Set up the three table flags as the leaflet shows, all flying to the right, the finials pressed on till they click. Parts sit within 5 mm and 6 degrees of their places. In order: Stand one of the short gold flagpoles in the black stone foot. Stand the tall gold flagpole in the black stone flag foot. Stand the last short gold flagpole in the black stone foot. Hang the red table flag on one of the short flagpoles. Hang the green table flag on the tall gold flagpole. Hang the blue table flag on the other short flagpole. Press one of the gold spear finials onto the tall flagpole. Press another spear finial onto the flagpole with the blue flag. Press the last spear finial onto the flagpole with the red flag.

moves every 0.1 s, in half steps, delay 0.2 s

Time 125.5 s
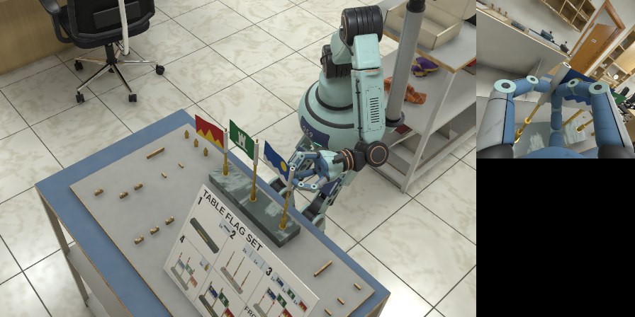C546 R538753476407503464464500593007t500482634i507505631m494505631e585684552

R500562498
R500542500
R500524500
hold
hold
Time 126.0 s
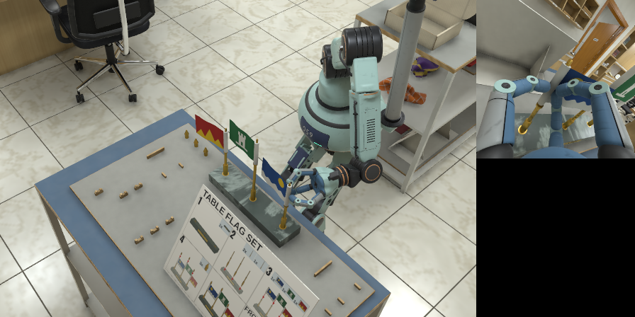C546 R538767475407502463463500593007t500482634i507505631m494505631e586692544

hold
Rt500504497i500499499m501498499
Rt500501498i505501501m495501500
Rt500497499i510505501m489504501
Rt500496500i511505502m487505501
Rt500496500m490505501
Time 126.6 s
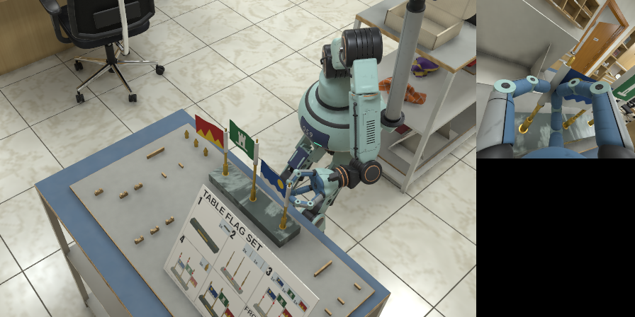C546 R538767475407503463463500593013t500482632i511507631m490506631e586692544

Rm495503501
hold
hold
hold
hold
hold
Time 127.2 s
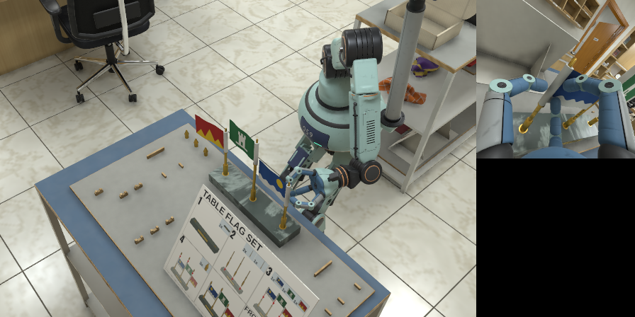C546 R538766475407503463463500593028t500478632i519511633m481511633e586692544

R506500503
R515498509
R524498522508498495500
R528504541519494492500
R509520567539486486500
